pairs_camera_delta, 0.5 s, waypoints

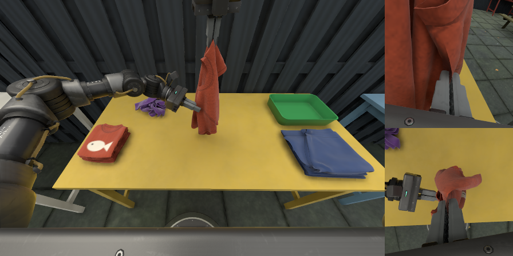R 57 -260 387, 1 50 86, 99 -15 8, 3. L 23 -83 535, 91 42 5, -31 73 -61, 2. Base. Camera 1418, 0 -65 -76

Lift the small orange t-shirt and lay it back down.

R: position x=+3 y=-1 z=+1 rotation rx=+0.5 ry=+2.8 rz=+4.8 grip=+3 | L: position x=-15 y=-9 z=-7 rotation rx=+1.2 ry=-2.7 rz=+0.9 grip=-2 | base forward=+0 left=+0 turn_left=+0.0
